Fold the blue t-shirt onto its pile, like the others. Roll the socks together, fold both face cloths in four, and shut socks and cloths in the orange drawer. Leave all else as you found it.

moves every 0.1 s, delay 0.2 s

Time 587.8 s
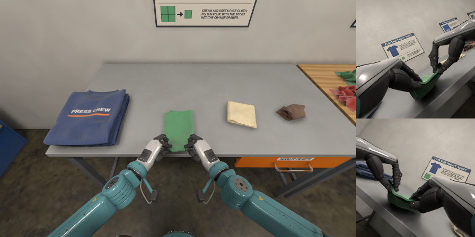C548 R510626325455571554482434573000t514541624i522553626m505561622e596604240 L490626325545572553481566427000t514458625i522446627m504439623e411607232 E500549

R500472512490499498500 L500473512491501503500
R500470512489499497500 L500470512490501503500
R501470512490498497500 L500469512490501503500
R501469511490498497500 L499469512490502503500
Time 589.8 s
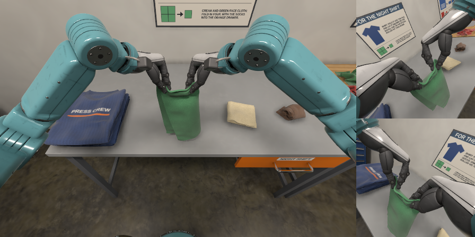C548 R510568342467595501469489594000t513542624i522552626m505560622e593561295 L490568342532595500468511406000t514458625i522447627m504440622e413568294 E500549

hold
hold
R501500502
hold
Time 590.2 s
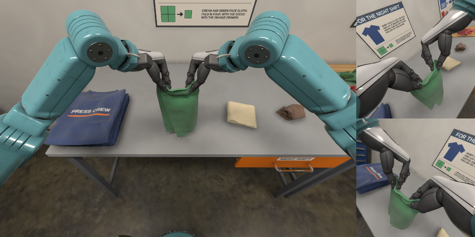C548 R510568342468595500469490594000t513542624i522552626m505560622e593560295 L491568342532595500469510406000t514458625i522447627m504440622e413568294 E500549

hold
hold
hold
hold
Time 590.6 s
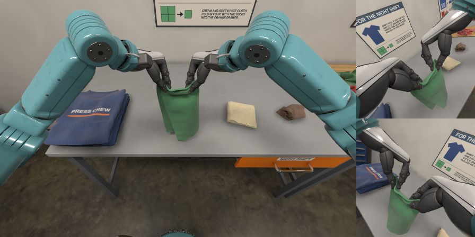C548 R510568342468595500469490594000t513542624i522552626m505560622e593560295 L491568342532595500469510406000t514458625i522447627m504440622e413568294 E500549

hold
hold
hold
hold
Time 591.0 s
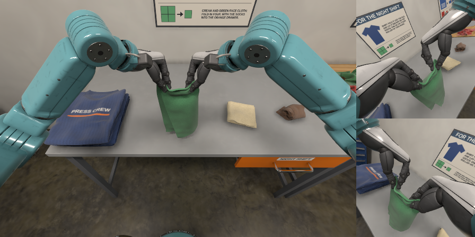C548 R510568342468595500469489594000t513542624i522552626m505560622e593560295 L491568342532595500469510406000t514458625i522447627m504440622e413568294 E500549

hold
hold
hold
hold
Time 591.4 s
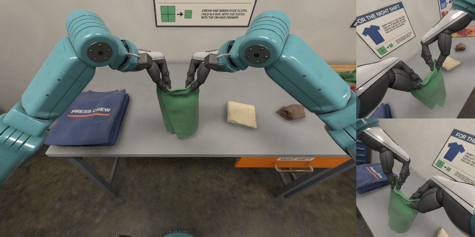C548 R510568342468595500469489594000t513542624i522552626m505560622e593560295 L491568342532595500469510406000t514458625i522447627m504440622e413568294 E500549

hold
hold
hold
hold
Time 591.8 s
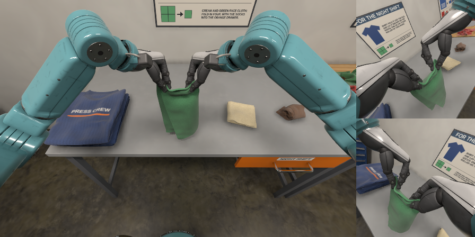C548 R510568342468595500469489594000t513542624i522552626m505560622e593560295 L491568342532595500469510406000t514458625i522447627m504440622e413568294 E500549

hold
hold
hold
hold
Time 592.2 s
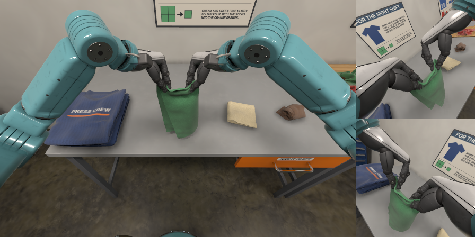C548 R510568342468595500469490594000t513542624i522552626m505560622e593560295 L491568342532595500469510406000t514458625i522447627m504440622e413568294 E500549

hold
hold
hold
hold
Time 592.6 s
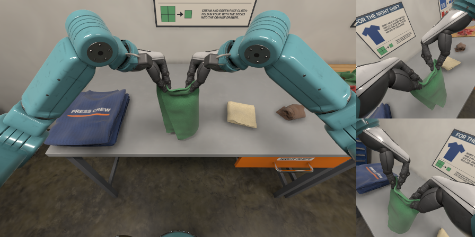C548 R510568342468595500469490594000t513542624i522552626m505560622e593560295 L491568342532595500469510406000t514458625i522447627m504440622e413568294 E500549

hold
hold
hold
hold
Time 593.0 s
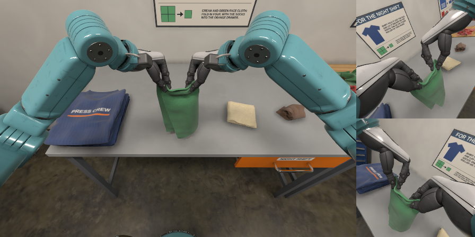C548 R510568342468595500469490594000t513542624i522552626m505560622e593560295 L491568342532595500469510406000t514458625i522447627m504440622e413568294 E500549

R501502505 L499502506
R501504510499501500500 L499504510499500500500
R501506515498501499500 L499506515
R501507518498500499500 L499507518498499501500
R501507519498500500500 L499508520498499501500
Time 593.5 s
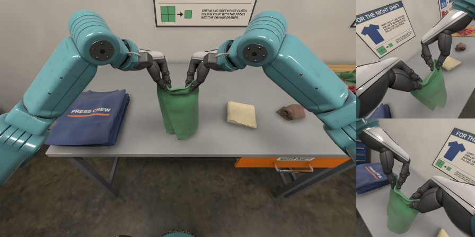C548 R510570345468595498469491595000t513542624i522552626m505560622e592560295 L491569345532595498468509406000t514458625i522447627m504440622e414567295 E500549

R502507519498501500500e495497503 L499508520498499501500
R502507520e495496504 L499508520
R501507520499501500500 L499507520499499500500
R501508519498501499500 L499508520498499500500
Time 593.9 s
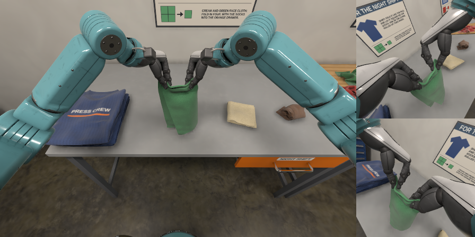C548 R510572353469595496469494595000t513542624i522552626m505560622e590559297 L491572353531595495469506405000t514458625i522447627m504440622e417566296 E500549

R501508519498502499500 L499508519498498501500
R501508519 L499509519
R501508519499501500500 L499509518499499501500
R502509518498501500500 L499510518
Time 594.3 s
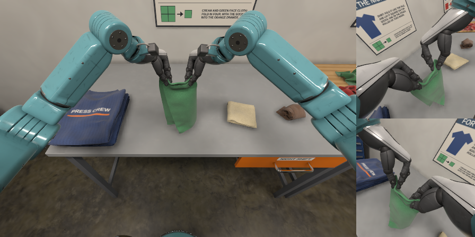C548 R510575360470595493470497595000t513542624i522552626m505560622e586558299 L491575360530595493470502405000t514458625i522447627m504440622e420565298 E500549

R501511517498501499500 L499511518499499501500
R501512517498501499500 L499513517498498501500
R501513517 L498513517498498500500
R502514516498502500500 L499514516498499500500
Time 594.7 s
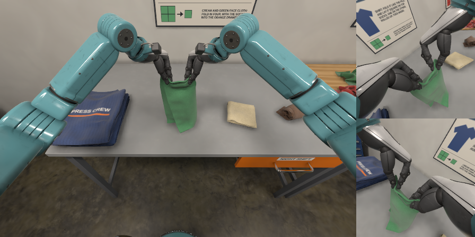C548 R510579367471595490470501595000t512542624i522552626m505560622e581558300 L491579367529595490471499404000t514458625i522447627m504440622e424563299 E500549

R502514516498502499500 L499514516498499501500
R502514516498501499500 L499515516
R501515515499501499500 L498516515499499501500
R501516514499501499500 L498516514499499501500
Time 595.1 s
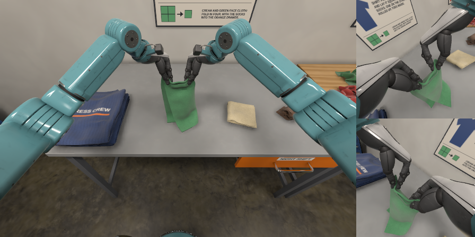C548 R510584373471595487471504596000t512542624i522552626m505560622e576557302 L491584373529595487471496404000t514458625i522447627m504439622e428562301 E500549

R502516513 L499516514
R502516513500501500500 L499517514
R502517513 L499517513
R501517513 L498517512i495532483
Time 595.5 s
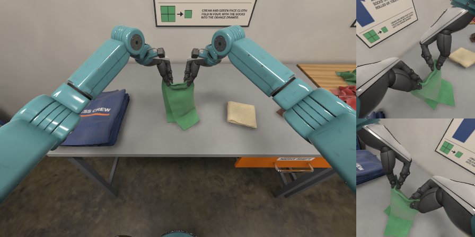C548 R510590378471595486472505596000t512542624i522552626m505560622e571558303 L491590378529595486471495404000t514458625i522447626m504439622e433561302 E500549

R501517512 L498518512
R502517511 L498518512
R502518510 L499518511
R502515508 L499515508
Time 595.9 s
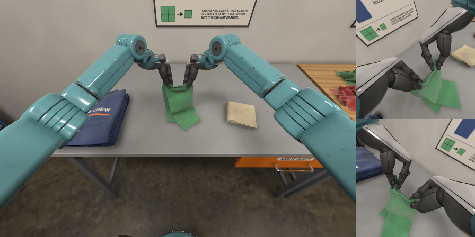C548 R510596383471595486472505596000t512542624i522552626m505560622e566558303 L491596383529595486471495404000t514458625i522448626m504439622e437560302 E500549

R502511506 L498512506
R501506504
R502504502
L499503501500499501500
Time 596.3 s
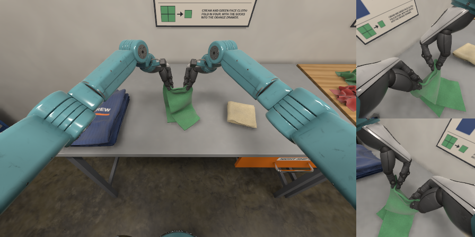C548 R510600385471595486472505596000t512542624i522552626m505560622e562557303 L491600385529595486471495404000t514458625i522448626m504439622e440560303 E500549

hold
hold
hold
hold
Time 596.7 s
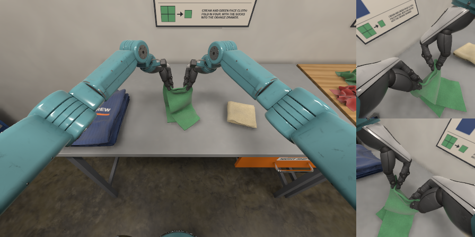C548 R510600385471595487472505596000t512542624i522552626m505560622e562558303 L491600385528595486472495404000t514458625i522448626m504439622e441559303 E500549

hold
R502496498 L498497497
R502489494 L498490493500500500500
R502482489 L498483489
R502479486501500500500 L498479486501500500500
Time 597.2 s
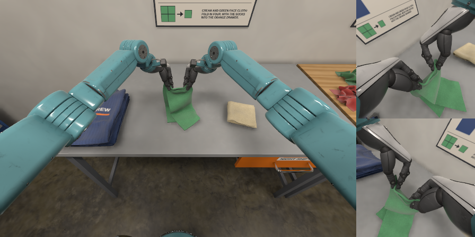C548 R510599384471595487472505596000t512542624i522552626m505560622e565558303 L491599384528595486472495404000t514458625i522448626m504439622e439560302 E500549

R502477484 L499478484e481501498
R502478483500499500500 L499479483
R502479482e518495498 L498479483500501500500
R502480482500500500500 L498481482
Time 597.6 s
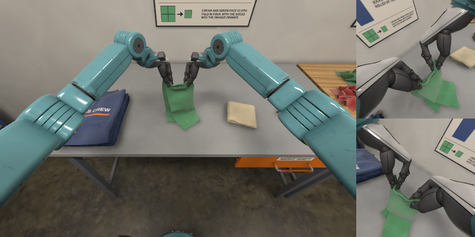C548 R510591379471595488472504596000t512542624i522552626m505560622e571558303 L491591379529595487471496404000t514458625i522448626m504439622e433561302 E500549

R501481481 L498481481500500500500
R501482480500500500500 L498482480501500500500
R502482479501500500500 L498482479
R502481478 L499482477
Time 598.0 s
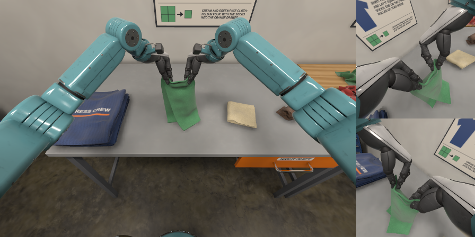C548 R510581370471595488471503596000t512542624i522552626m505560622e579556301 L491580370529595488470497405000t513458625i522448626m504439622e426561300 E500549

R502482476500499501500 L499482476501500500500
R502482475500499501500 L498483476
R501485475501500500500 L498486475500501499500
R501488475501500500500 L498489474500501499500
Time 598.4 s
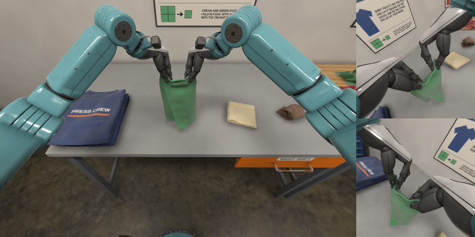C548 R510573361471595489470502595000t512542624i522552626m505560622e583556300 L491573361529595489470498405000t513458625i522447626m504439622e422562300 E500549

R501492474 L498493474
R502495474 L499496474500500500500
R502498474 L499499475
R501500474499499500500 L499501474
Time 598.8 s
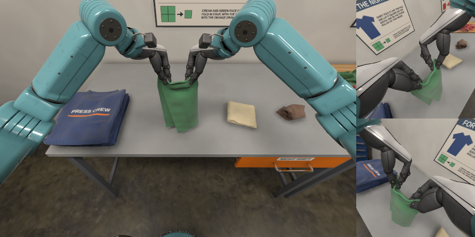C548 R510568348471595490469500595000t512542624i522552626m505560622e589556298 L491568348529595490469500405000t513458625i522447626m504439622e417563298 E500549

R501502474 L498502474499501501500
R501503473499499500500e510501495 L498502473
R501503473498499500500e509501495 L499504473498501500500
R501504472 L499505472498501500500
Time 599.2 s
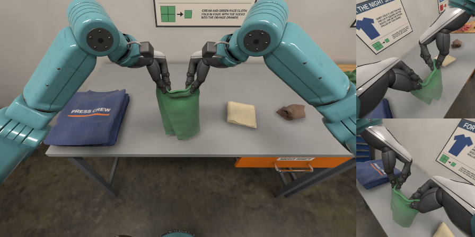C548 R510567338471595490468501595000t512542624i522552626m505560622e591558297 L491567338529595490468499405000t513458625i522447626m504439622e415565296 E500549

R501506472 L499507472
R501508472499499500500 L499509472499501501500
R501507478 L499508478
R501506485 L499506485
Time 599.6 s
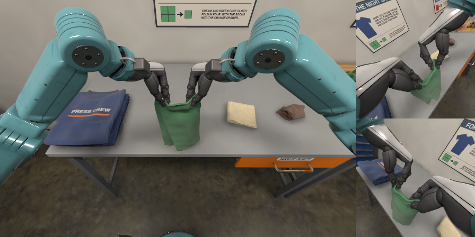C548 R510570325471595488467502594000t512542624i522552626m505560622e595560294 L491570325528595488466498406000t513458625i522447626m504439622e412569293 E500549

R501504493499500500500 L499504493499500500500
hold
R501500501
hold
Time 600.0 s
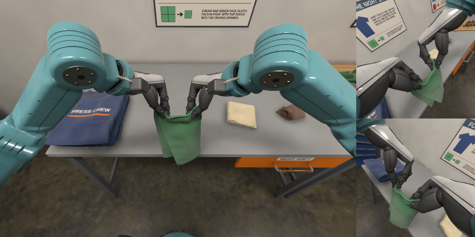C548 R510572319472595487466503594000t512542624i522552626m505560622e596561293 L491572319528595487465497406000t513458625i522447626m504439622e412570292 E500549

hold
hold
hold
hold
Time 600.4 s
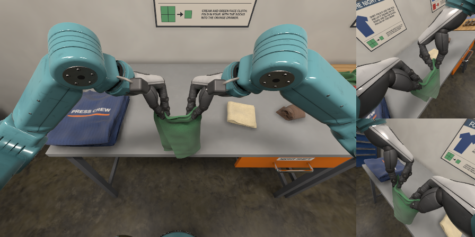C548 R510572318472595487465503594000t512542624i522552626m505560622e596561293 L491572318527595486465496406000t513458625i522447626m504439622e412570292 E500549

hold
hold
hold
hold
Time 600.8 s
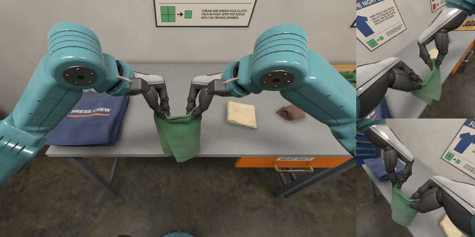C548 R510572318472595487465503594000t512542624i522552626m505560622e596561293 L491572318527595486465496406000t513458625i522447626m504439622e412570292 E500549

hold
hold
hold
hold
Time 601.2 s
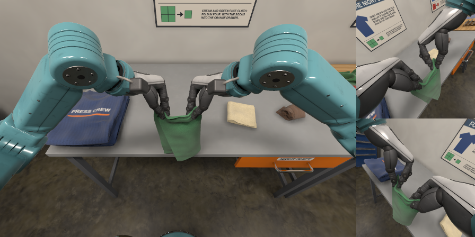C548 R510572318472595487465503594000t512542624i522552626m505560622e596561293 L491572318527595486465496406000t513458625i522447626m504439622e412570292 E500549

hold
hold
hold
hold
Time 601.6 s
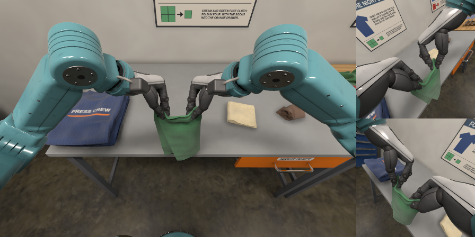C548 R510572318472595487465503594000t512542624i522552626m505560622e596561293 L491572318527595486465496406000t513458625i522447626m504439622e412570292 E500549

hold
hold
hold
hold
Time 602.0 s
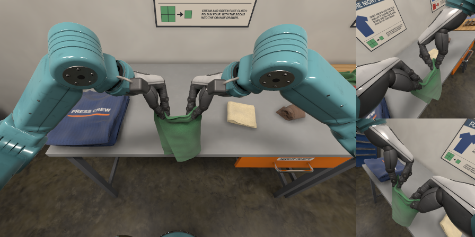C548 R510572318472595487465503594000t512542624i522552626m505560622e596561293 L491572318527595486465496406000t513458625i522447626m504439622e412570292 E500549

hold
hold
hold
hold
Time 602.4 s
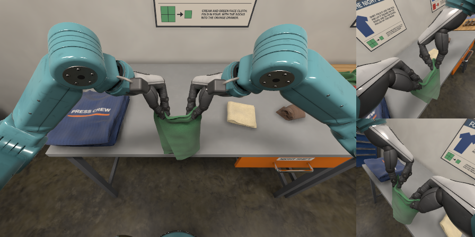C548 R510572318472595487465503594000t512542624i522552626m505560622e596561293 L491572318527595486465496406000t513458625i522447626m504439622e412570292 E500549

hold
hold
hold
hold
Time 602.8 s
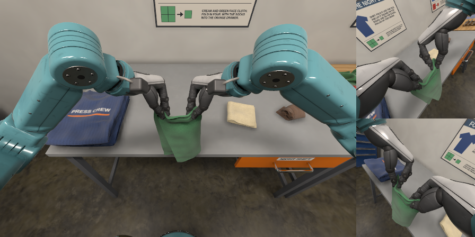C548 R510572318472595487465503594000t512542624i522552626m505560622e596561293 L491572318527595486465496406000t513458625i522447626m504439622e412570292 E500549

hold
hold
R501500500499501500500 L499501500499499500500
R501501499497501499500 L499502498498499501500
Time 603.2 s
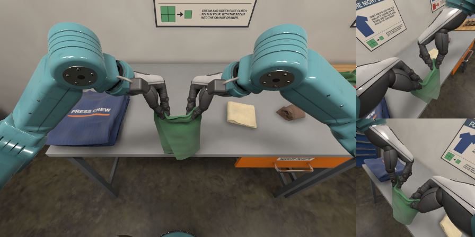C548 R510572318472595487465503594000t512542624i522552626m505560622e596561293 L491572318527595486465496406000t513458625i522447626m504439622e412570292 E500549

R501501497496500499500 L499502497497500501500e497495502
R501501496496500499500 L499502496496500501500e495492502
R501502496496500499500 L499502496495500502500e496490503
R501502496496501499500 L499503496495500502500e497492502
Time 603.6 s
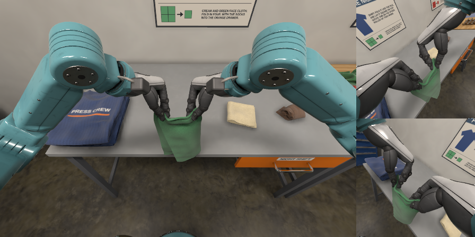C548 R510572317474595483465507594000t512542624i522552626m505560622e595560294 L491572317526595483465493407000t513458625i522447626m504439622e411568293 E500549

R501502498496501499500 L499502498497499501500
R501501499497500499500 L499502499498499501500
hold
R501500501 L499501500499500500500
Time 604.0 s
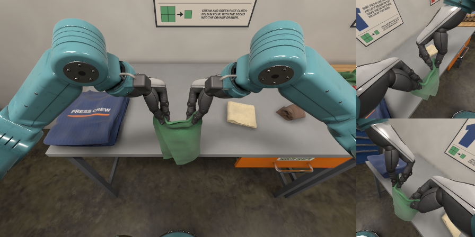C548 R510573315475594478466513593000t512542624i522552626m505560622e594560294 L491573315524594478466487407000t513458625i522447626m504439622e411566294 E500549

hold
hold
hold
hold
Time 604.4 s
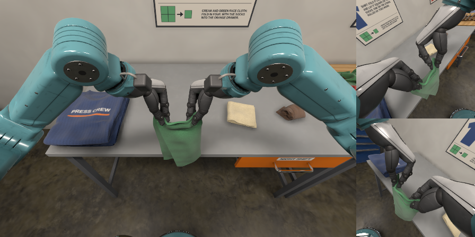C548 R510573314476594477466514593000t512542624i522552626m505560622e594560295 L491573314524594477465486407000t513458625i522447626m504439622e411566294 E500549

R501502502 L499503502
R501508502e499511501 L499509502e500510501
R501516502e497522503 L499517502e501519503
R501524503499501500500e497530504 L499524502e501527504
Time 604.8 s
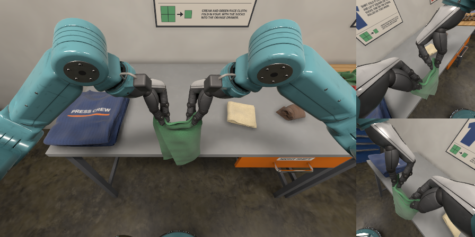C548 R510573315476594477466514593000t512542624i522552626m505560622e594561295 L491573315524594477466486407000t513458625i522447626m504439622e411567294 E500549

R501528503e498532503 L499528503e500529502
R501526501e499531503 L499527502e500528503
R501522501e499528504 L499523501e500526504
R501520502e499526505 L499521501e501524505
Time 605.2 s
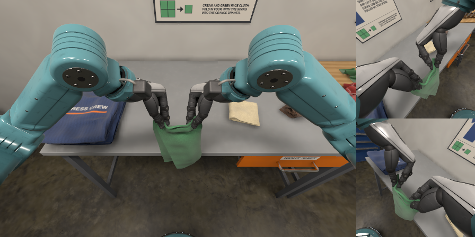C548 R510575312476594476466515593000t512542624i522552626m505560622e593563293 L490574312524594477466486407000t513458625i522447626m504439622e411568292 E500549

R501520501e499525505 L499520501e501523506
R501519500e498525506 L499519500e501522507
R501514501e496522508 L499515500e502520509
R501506501e497514507 Le502512507
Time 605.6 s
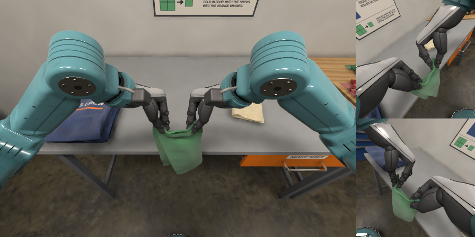C548 R510575308476594477466514593000t512542624i522552626m505560622e592567292 L490575308524594477465486407000t513458625i522447626m504439622e412570291 E500549

Re499505503 L499501501
hold
hold
hold
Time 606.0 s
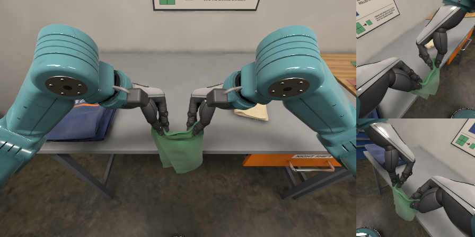C548 R510572306476594477466514593000t512542624i522552626m505560622e590565292 L490572306524594477466486407000t513457625i522447626m504439622e412568291 E500549

hold
hold
hold
hold
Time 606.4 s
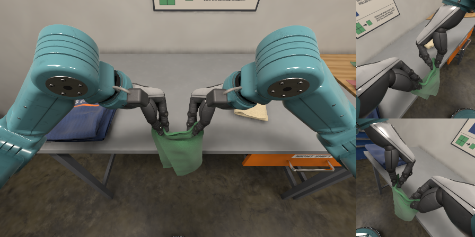C548 R510572306476594477466514593000t512542624i522552626m505560622e591565292 L490572306524594477466486407000t513457625i522447626m504439622e412568291 E500549

hold
hold
hold
hold
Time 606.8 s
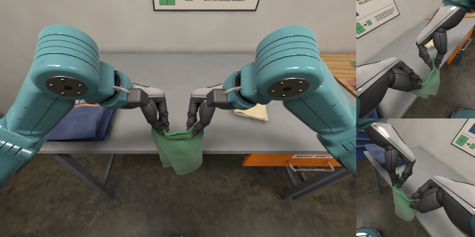C548 R510572306476594477466514593000t512542624i522552626m505560622e590565292 L490572306524594477466486407000t513457625i522447626m504439622e412568291 E500549

hold
hold
hold
hold
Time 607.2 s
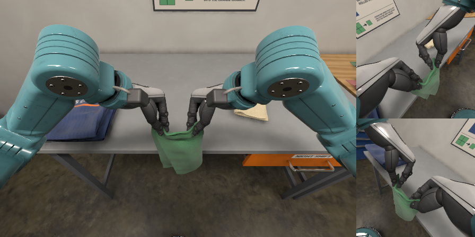C548 R510572306476594477466514593000t512542624i522552626m505560622e591565292 L490572306524594477466486407000t513457625i522447626m504439622e412568291 E500549

hold
hold
R501504502 L499505502
R501510504 L499511504500499500500e491500496
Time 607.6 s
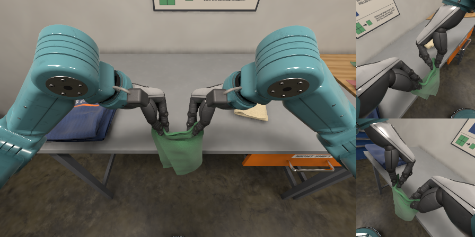C548 R510572306476594477466514593000t512542624i522552626m505560622e591565292 L490572306524594477466486407000t513457625i522447626m504439622e412568291 E500549

R502515507 L499516506e487499494
R502518508501501501500 L498519508e488503492
R502520509 L499520509500499500500
R501520510500502500500 L499521510500498500500
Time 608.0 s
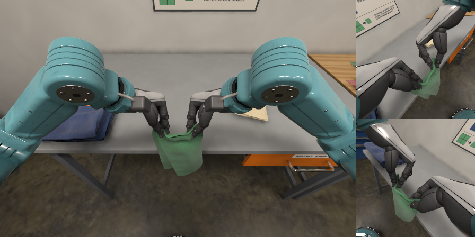C548 R510578308475594477466514593000t512542624i522552626m505560622e592569290 L490578308524594477466486407000t513457625i522447626m504439622e409569290 E500549

R501519511 L498520511
R502518512 L498519512
R502517513 L499518513500499500500
R502517514500502500500 L499518513500498500500
